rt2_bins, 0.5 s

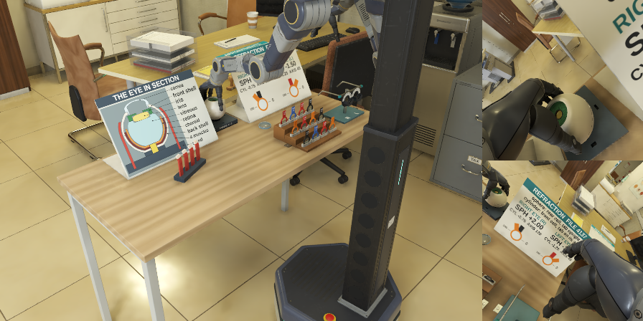R 349 -349 348, 0 0 -100, 100 0 0, 96, tips 15 -12 123, 21 106 124, 4 106 125, -13 107 122, -28 104 102. L 655 9 92, 0 0 -100, -96 27 0, 91, tips 15 8 124, 20 -98 126, 5 -98 126, -12 -94 121, -28 -95 106. Base. Camera -599 1264 891, 56 -64 -52, -76 -65 -2

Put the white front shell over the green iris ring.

0 128 128 128 128 128 128 0 128 128 128 128 128 128 128 128 128 128 128 128 128 128 128 128 128 128 128 128 128 0 129 141 125 128 121 126 128 118 128 128 124 128 128 124 127 128 128 128
